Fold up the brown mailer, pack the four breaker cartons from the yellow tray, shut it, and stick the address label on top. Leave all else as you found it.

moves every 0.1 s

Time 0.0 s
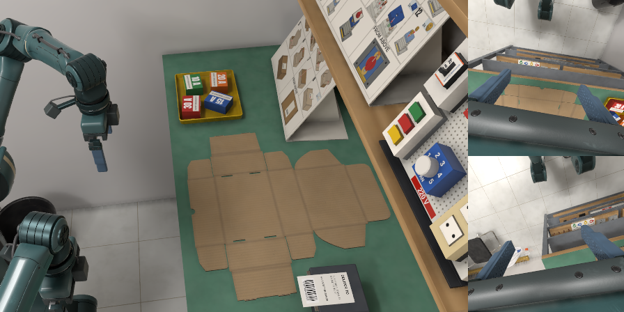C546 R425731378499600500492500600110e408689306 L430715463500600500492500600110e375675513

hold
B502502501
B508507502
B517513504
B526520506
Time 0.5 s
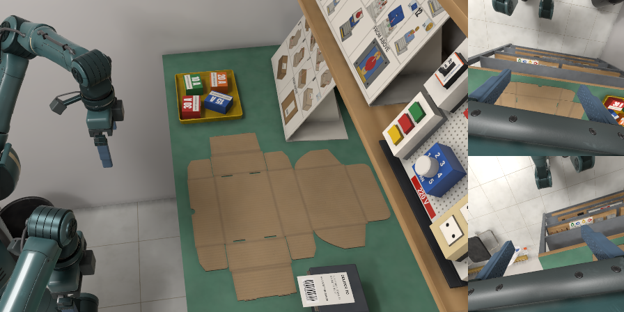C546 R429731383500600500491500600110e412689309 L433714467500600500491500600110e378675516

B534526507
B539531508
B543534510
B545536511
B546537511
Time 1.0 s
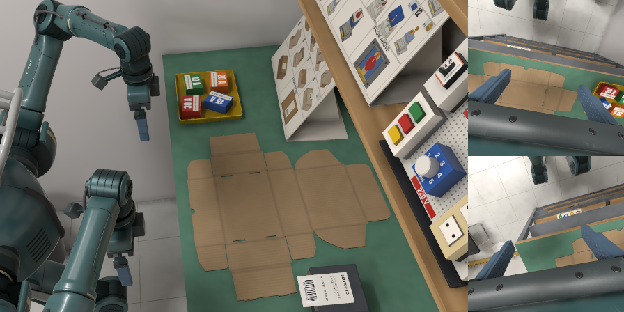C546 R450731405499600500487500599110e434689329 L451715489500600500487500599110e393675535

B544536510
B540532509
B535528508
B529523507
B522517505
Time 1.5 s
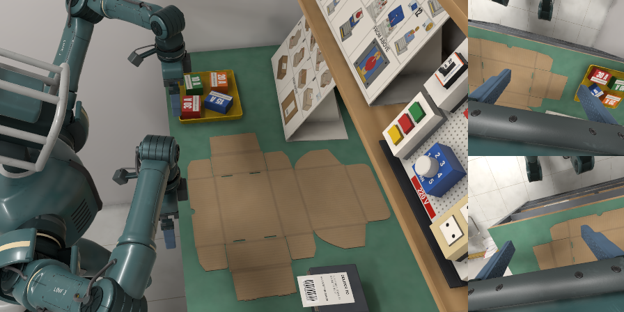C546 R467731425499600500484500599110e455689350 L466715510500600500484500599110e408675554

B514511503
hold
hold
hold
hold
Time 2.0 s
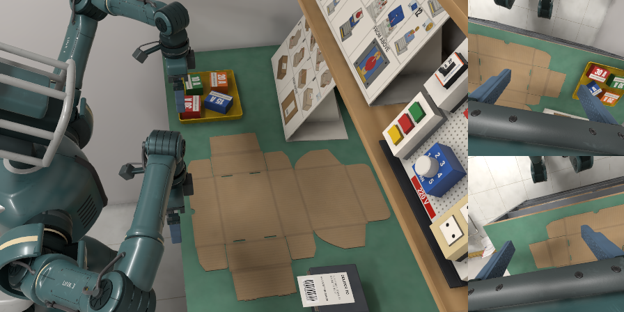C546 R469731427499600500484500599110e458689354 L468715512500600500484500599110e410675557

hold
hold
hold
R500497500 L500497500
R500491500e500491500 L500491500e500491500
R500482500e500482500 L500482500e500482500
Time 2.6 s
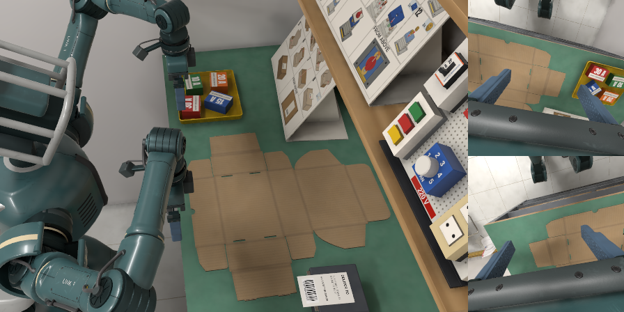C546 R469730427499600500484500599110e458688354 L468713512500600500484500599110e410674557

R500476500e500477500 L500476500e500477500
R500474500e500477501 L500474500e500477499
R500475500e500477501 L500475500e500477499
R500481500e500479500 L500481500e500479501
R500490500e501484499 L500490500e500484502
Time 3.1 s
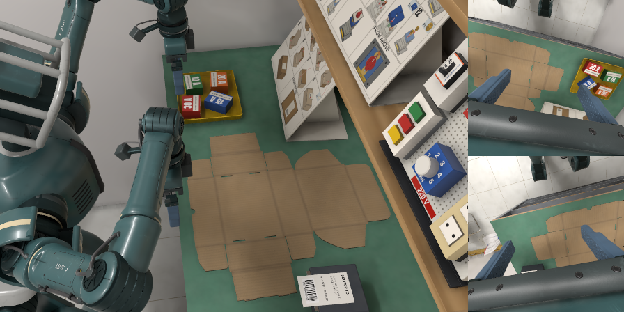C546 R469717427500600500484500599110e458676354 L468700512500600500484500599110e410662557

hold
L500500500
hold
hold
hold
hold
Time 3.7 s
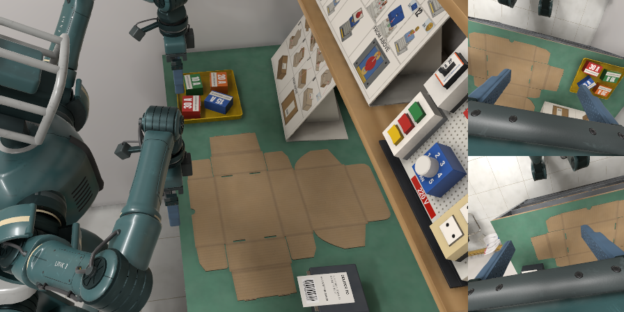C546 R469717427499600500484500599110e459674354 L468700512500600500484500599110e410661558

R498500503501501501500
R495501506503503503500
R491502510506504506500e500501499
R487502514508506509500e499501498
R484501518509509511500e499501499
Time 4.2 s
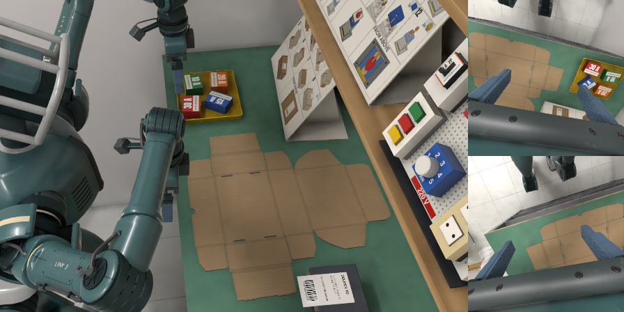C546 R465717432490599509492490599110e459674354 L468700512500600500484500599110e410661557

R481500523511511514500e500502499
R479498527513513517500e500502498
R477494530514517520500e501502498
R476489533514520523500e501503498
R477483536515523527500e500503498
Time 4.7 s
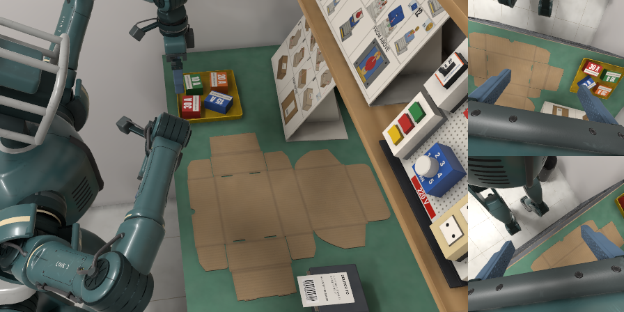C546 R453714448464585538528471591110e459675353 L468700512500600500484500599110e410660557

R481477538515526530500e500504497
R488471539514528533500e500503497
R496467539512531538500e501504497
R507463538511533542500e501504497
R519462535510535545500e500505496
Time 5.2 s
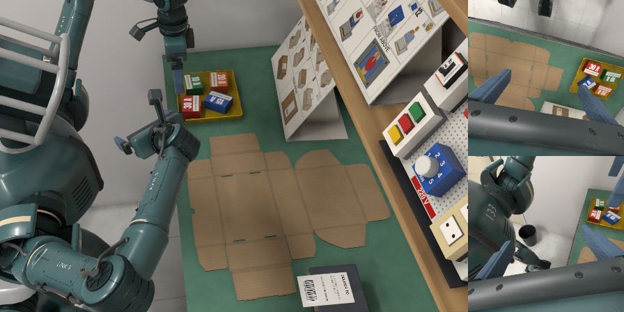C546 R451698468453544577584494554110e459676352 L468700512500600500484500599110e410661557

R532464531508537548500e500505496
R545469525507539551500e500505495
R557478518506539553500e500505495
R566490509505540556500e501506496
R572504500504540557500
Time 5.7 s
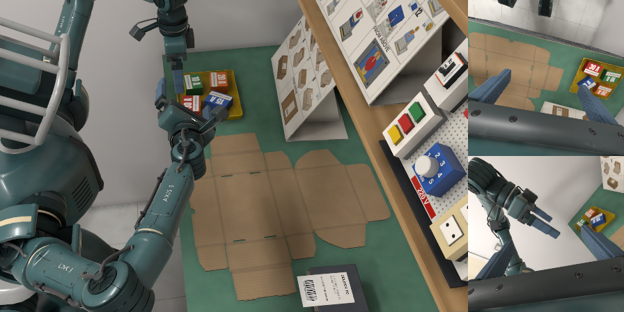C546 R478687478496509600568573496110e459678351 L468700512500600500484500599110e410661557

R575517491503541558500
R573530481502541557500
R567541473502542557500
R557549467503541554500e503507499
R546556461503542553500e506512499
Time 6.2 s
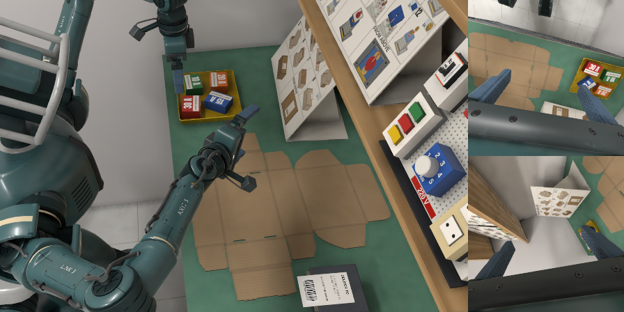C546 R512706465550530581465593487110e460680350 L468700512500600500484500599110e410661557

R534558458502541550500e506510500
R522556457501540548500e505507502
R510553459501539544500e505505503
R500549461500538540500e506506503
R491543463498536536500e507507504
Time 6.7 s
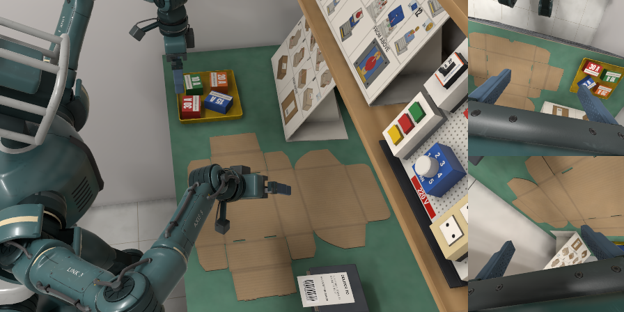C546 R518734444553574543415539536110e463685350 L468700512500600500484500599110e410661557

R485538465497534534500e506507504
R480531469496531530500e505506504
R477526472495528528500e505506504
R476520476494524524500e505505504
R477515479493521521500e505505503
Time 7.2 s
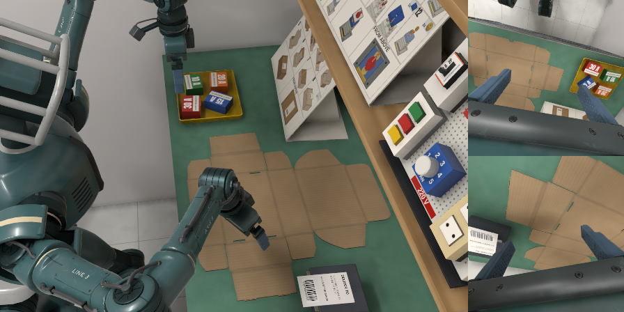C546 R507748429524596514434505575110e465689351 L468700512500600500484500599110e410661557

R478511482493519518500e505506503
R480508485494516516500
R483505488495512513500
R486503491495509510500
R490502494496506507500
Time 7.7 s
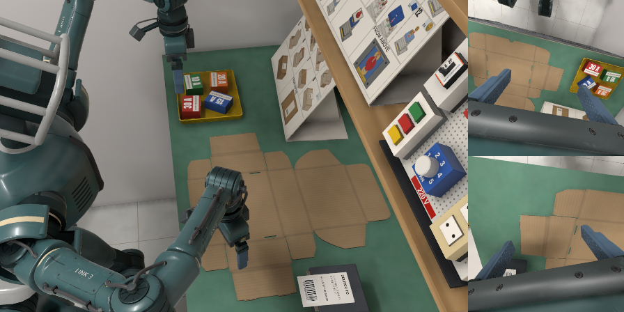C546 R498751422502600501453500588110e467690353 L468700512500600500484500599110e410661557

R495501496498503504500
R498500498
hold
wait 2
L501500500
L505500500500501500500
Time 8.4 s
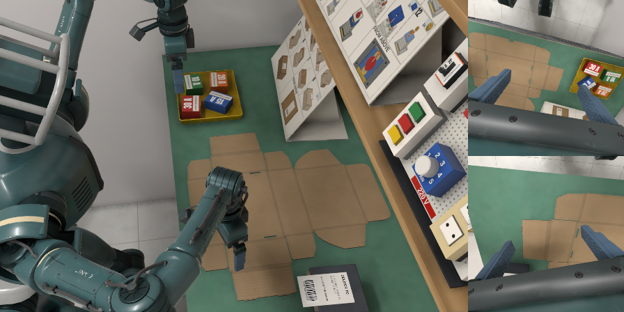C546 R497751421500600500455500589110e467690353 L468700512500600500484500599110e410661557

L513502501500502499500
L524504502499503498500
L534506504499505498500e523509497
R500501500500501500500 L543510505499506498500e530513496
L549515507499507497500e533516494
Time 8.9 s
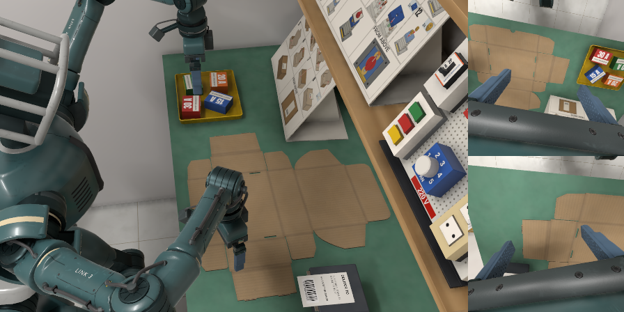C546 R497751421500600500455500589110e467690353 L482703513502600498491502600110e420664556

L553521508499508497500e535520493
L556527511499508497500e538525492
L556534513500508498500e538529491
L554541515500507498500e536532491
L549547517501507499500e534535490
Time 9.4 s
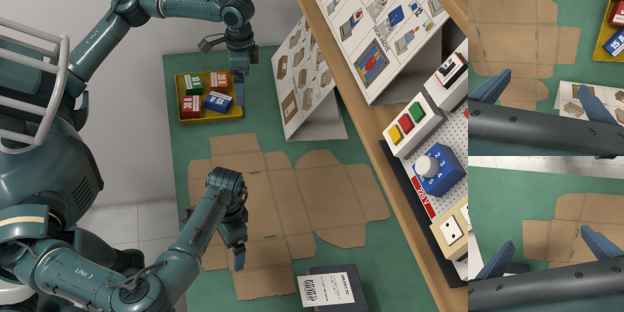C546 R497751421500600500455500590110e467690353 L507716519505600497504503600110e439677551

R500500500 L542551518501506500500e531537490
L534551517502506501500e525537491
Re501503500 L526548516502505501500e520534492
L519544515502504501500e516529493
L513536512501503502500e511523493
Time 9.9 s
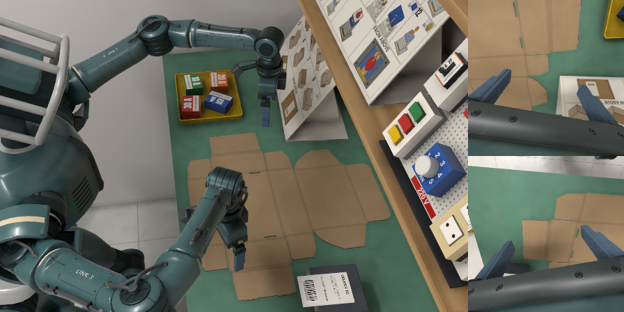C546 R497751421500600500455500589110e467691353 L525744528502600499514501599110e452695546

L508526508e507518496
L504515505501501500500
L501505502501500500500
hold
L500500500
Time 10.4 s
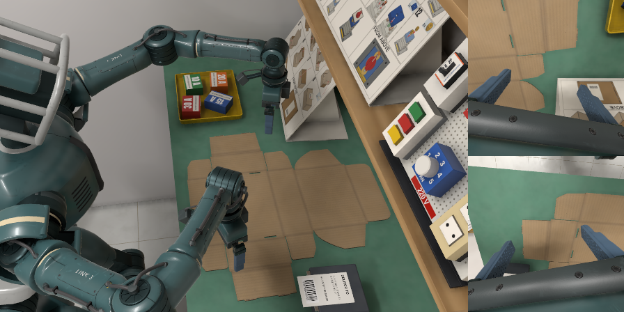C546 R497751421500600500455500589110e467691352 L527751531500600500516500599110e454700545

L500500500
R500501500500500500460 L500502500500500500460
R499506501500502500460 L499507500500497500460
R499512501500505500460 L499513501500495500460
R498514501500506500460 L499515502500494500460
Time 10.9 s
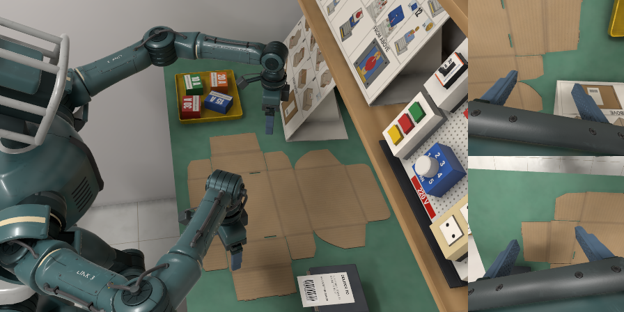C546 R497754422500600500459500591087e467692353 L527755531500600500511500599086e454701545

R498514501500506500460 L499516502500494500460
R498514501500506500460 L499516501500494500460
R499515501500506500460 L499516501500494500460
R499514501500506500460 L499515502500494500460
R498514501500506500460 L499515502500494500460
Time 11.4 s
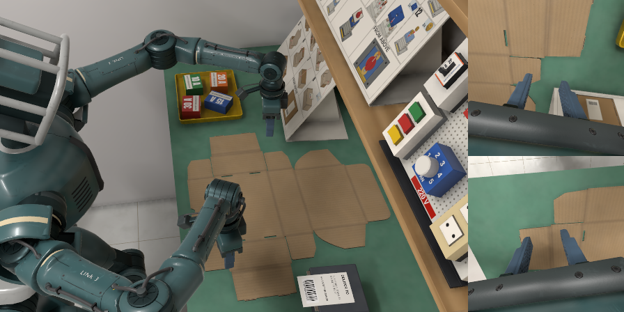C546 R496762422500600500470500595042e468695353 L527763532500600500501500600041e453705547

R498514501500507500460 L499516501499494500460
R498514501500506500462 L499516501499494500464
R498514501500506500500 L499516501500494500500e498503502
R498514501500506500500 L499515501500494499500
R499515501500506500500 L499516501500494500500
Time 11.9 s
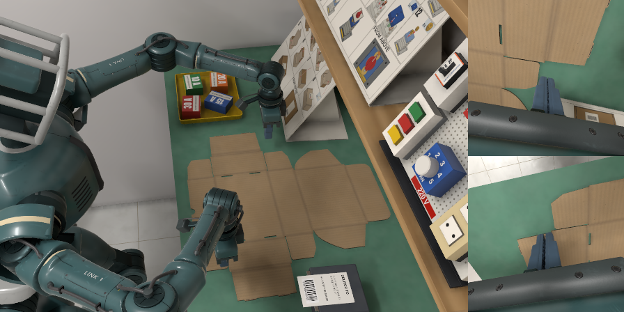C546 R495769423500600500481500598000e470697354 L526771533500600500489500599000e453708548

R499516501500505500500 L499517502500495500500
R500518501500504500500e503504504 L499518501500497500500
R500518500 L499517500500498500500
R500517500 L500518500
R500517500 L501518500
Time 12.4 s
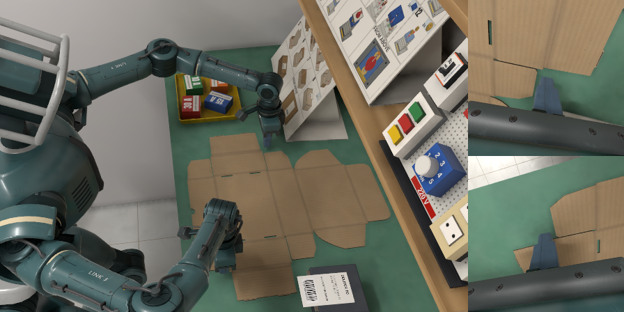C546 R495777423500600500485500599000e471700355 L526779533500600500485500599000e453713548

R500516501 L500516499
R501513502 L498513498
R504508506 L495507494
R506503509 L492505490
R502500506 L490505489
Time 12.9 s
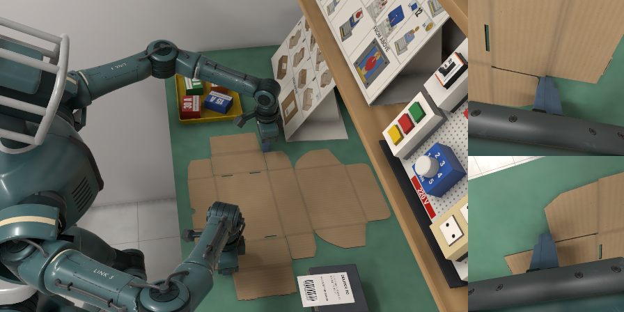C546 R496783425500600499485501599000e474703358 L524783531501600501485499599000e453714549

R496500500 L488505491
R490499498 L485505490
R487499498 L483505490e493497509
R488500498 L485505491e495498507
R491500498 L489505494e496500505
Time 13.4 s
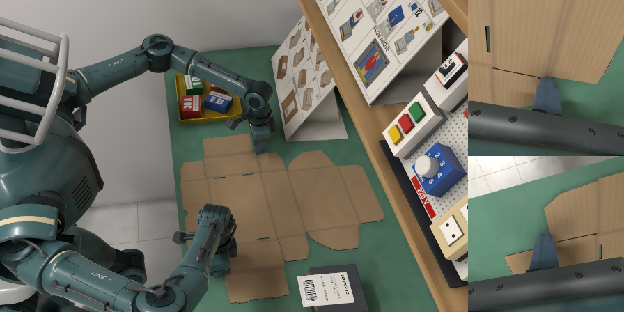C546 R491783423500600499485501599000e472703356 L519783529502600501485499599000e450713553

R493499496 L495505504e496502504
R493499494 L499505513e499503502
L500505515
hold
hold
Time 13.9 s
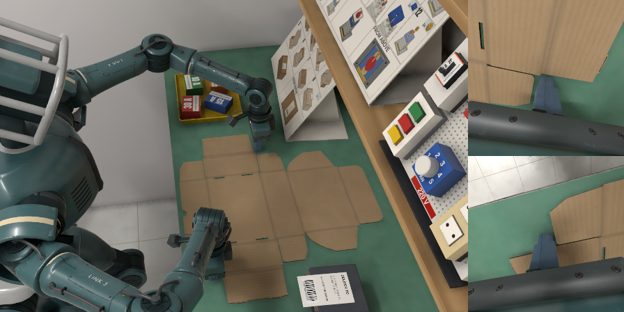C546 R489783421500600500485500599000e471703353 L519783532500600499485501599000e449713554

hold
R500499500 L500492507501500500540
R499497499 L499481504501500500540
R498496498 L493481481500500500540
R498496497 L484492458500500500540e502489497
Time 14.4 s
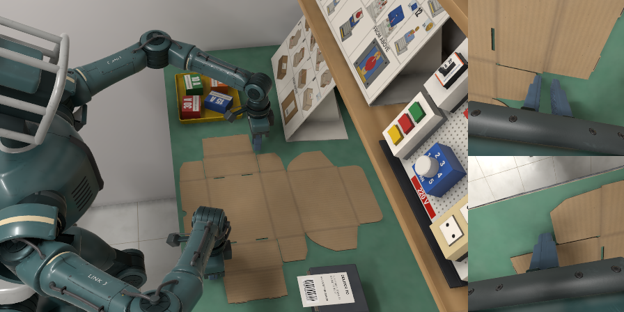C546 R488781421500600500485500599000e470702353 L517778528500600500485501599021e448711555

R499496498 L481499447501500500540e505493493
R499496498 L480500445500500500540e507494490
R498497498 L480501445500500501537
R498498498 L480500446
R499501499 L480500445
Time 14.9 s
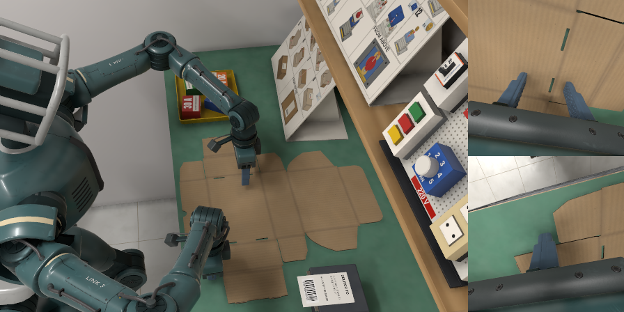C546 R488780420500600500485500599000e469702351 L507778499500600501485499599066e452708549

R500505500 L481501449
R500509500 L488507467
R500510502 L496514489e503504495
R498506509 L500518500e501506499
R498502515 L501516501e501507499
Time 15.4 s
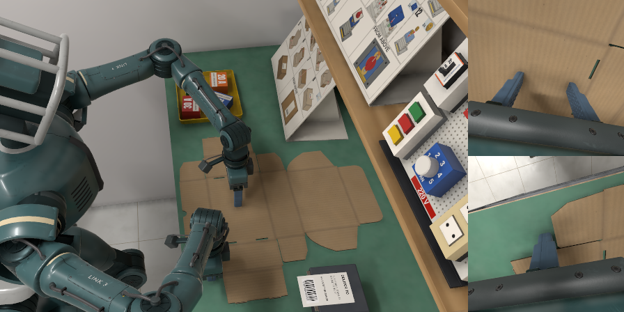C546 R487783422500600499485501599000e470703353 L503783488500600501485499599072e456709543

R498502514 L501511500e500505500
hold
hold
R500500505
R500498503
R501496503
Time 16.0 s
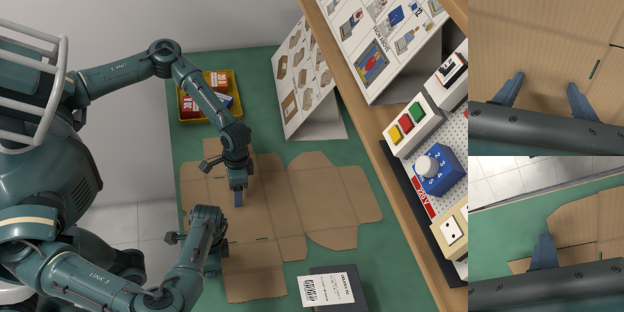C546 R487783423500600498485502599000e472703355 L503783488500600501485499599072e456709543

R501494504503500500500e497494496
R501492504507500501500
R500490505511500502500
R500490505515500502500
R500490506518500503500
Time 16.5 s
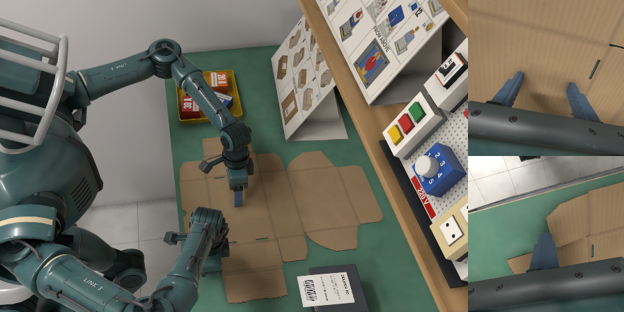C546 R487779424499599511485489598000e468703348 L503783488500600501485499599072e456709543

R500490508520500503500
R499490511521500503500
R499491515519500502500
R498493519517500502500
R498495524512500502500
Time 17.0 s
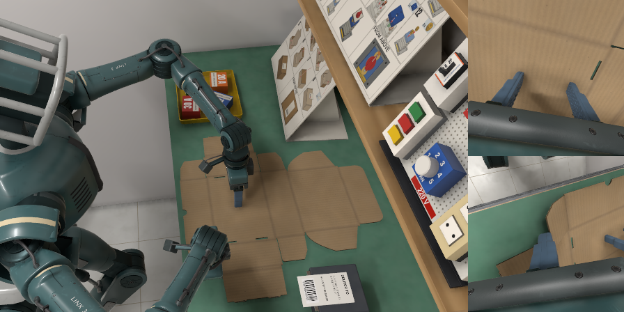C546 R486773428495591542487458590000e459709338 L504783488500600501485499599072e456709543

R497495527
R497497532e518494520
R497496532e519491523
R497497531498500500500
R496504530495500499500
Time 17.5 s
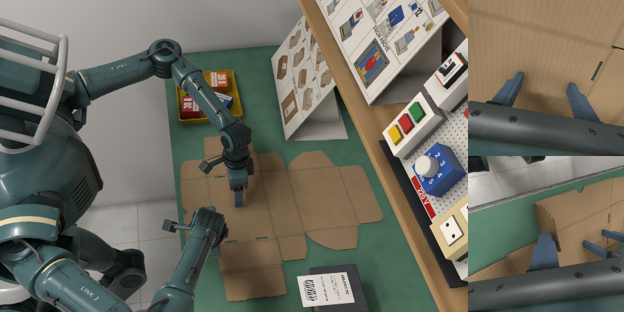C546 R484771443493589545487455588000e467706347 L504783488500600501485499599072e456709543

R497511527493500499500
R497517523493500499500
R498523516494500500500
R500525509495500500500
R501518503
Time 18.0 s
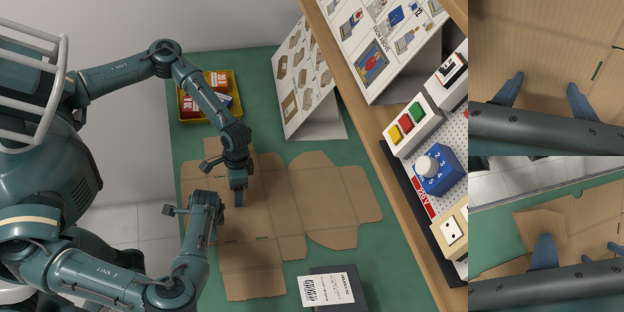C546 R483779453495594534486465593000e476706363 L504783488500600501485499599072e456709543

R501509501
R501505500
R501501499499500500500e500495501
R503485494493500499500e500483507
R507469488487500498500e499473510
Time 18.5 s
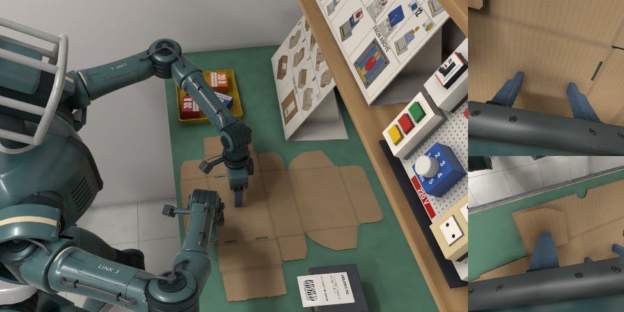C546 R483779452496595530486470594000e477704364 L504783488500600501485499599072e456709543

R523468484484500498500e499472511
R539480480484500498500
R548495475484500498500
R551504471485500498500
R552510471491500499500
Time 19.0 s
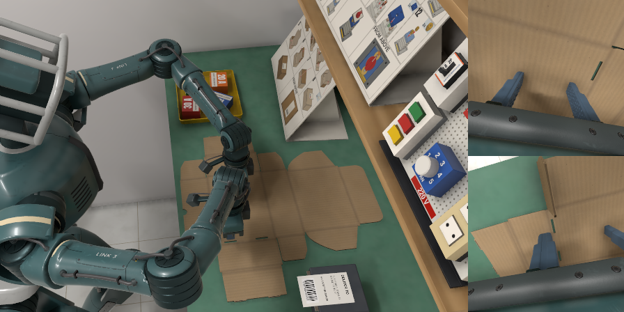C546 R502770441500600503485497599000e477697371 L504783488500600501485499599072e456709543

R551512473
R543512478e502508501
R534510485e503508504
R529509490499500499500e503508506
R529511490e504511508
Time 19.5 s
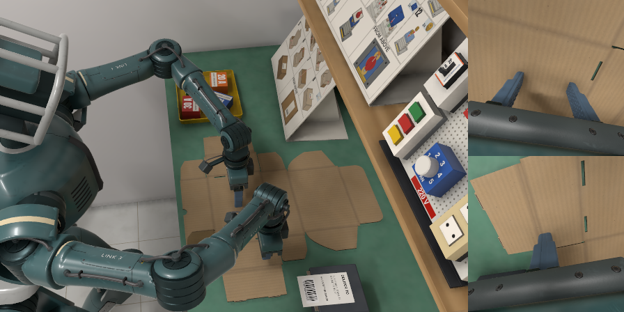C546 R522775431500600500485500599000e479702372 L504783488500600501485499599072e456709543

R537514490e506514515
R542518490e506517520
R530517494e504514516
R512513500e502510508
R501507509e502503508
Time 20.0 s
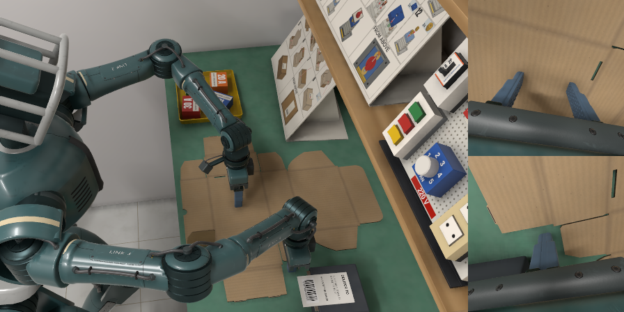C546 R536782428500600500485500599000e482709380 L504783488500600501485499599072e456709543

R499503515e502502510
R499502513
hold
hold
R500502503
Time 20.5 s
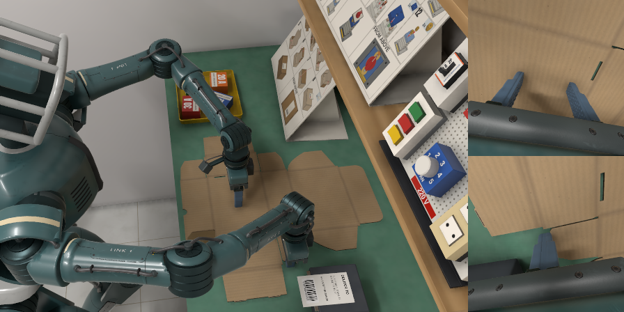C546 R536783431500600499485501599000e482710382 L504783488500600501485499599072e456709543

R500502505500501500500
R500503506
hold
hold
R500500504
R500498503
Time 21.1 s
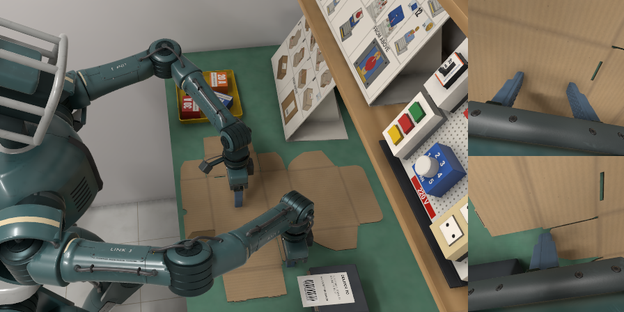C546 R536783431501600498486502599000e482709383 L504783488500600501485499599072e456709543

R500496503
R500494504502500501500
R500493504506500501500
R500492505511500501500
R500491505516500502500
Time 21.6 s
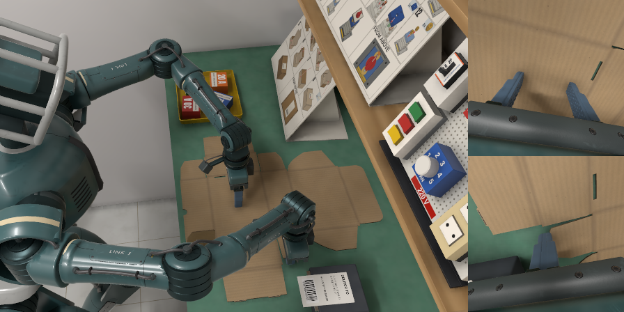C546 R536779432500600506486495599000e482709380 L504783488500600501485499599072e456709543

R500490507519500503500
R500490509520500503500
R499490511520499503500
R499492515519499503500e496509487 Le500504500
R498495519517500502500e498507492
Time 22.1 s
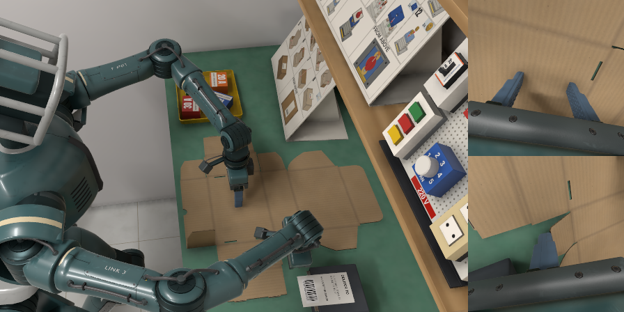C546 R535774435495593538487462592000e479713369 L504783488500600501485499599072e456709543

R497495524511500501500e501505500
R497494523
R497493526
R497493529
R498498530497500500500
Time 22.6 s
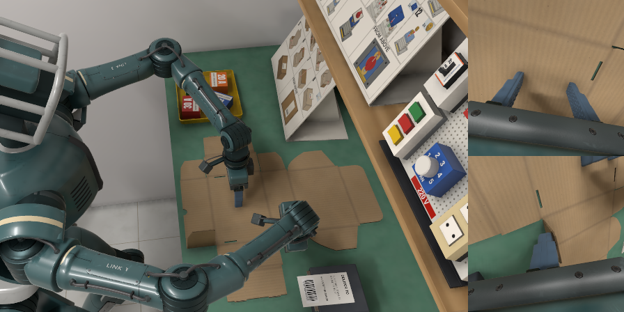C546 R533770448494589546487453588000e480714373 L504783488500600501485499599072e456709542

R498504530495500500500
R497511528493500500500
R498517523493500499500e503498527
R499524515494500499500
R500526509495500499500
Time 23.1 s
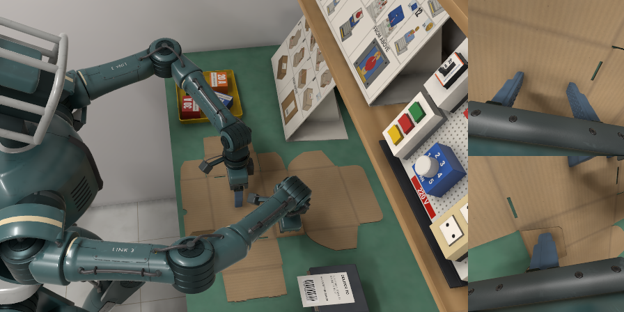C546 R532776461495593536487463592000e483713387 L504783488500600501485499599072e456709542

R500519503
R501508501
hold
hold
R501485494493501500540 L500499505499501500460
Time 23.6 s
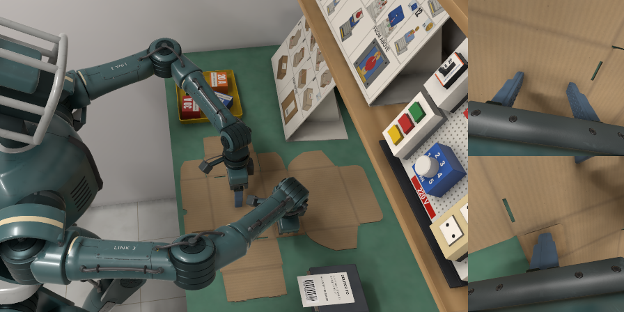C546 R531780461496594533486467593000e483715390 L504783488500600501485499599072e456709542

R497470489487501499540 L502489512499502500460
R480469489484500498540e497464499 L506481528499501500460
R460485489483499498540 L510480541500500500460
R454502483484500498540 L515487551500500500460
R459513478486500498540 L518494553500500500460
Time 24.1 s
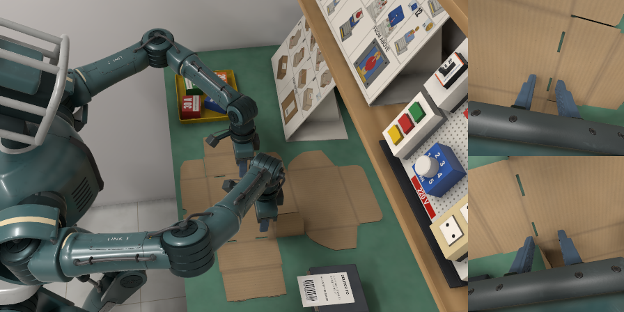C546 R517772454500600505486495599043e481701388 L508775506500600500486500599028e451707551

R472518479491500499540 L520500553500500500467
R484519485496500500540 L522503553e495504508
R494517493500500501539 L524508548e499506502
R498516497 L524511541e504508496
R500518500500500500500 L520514527
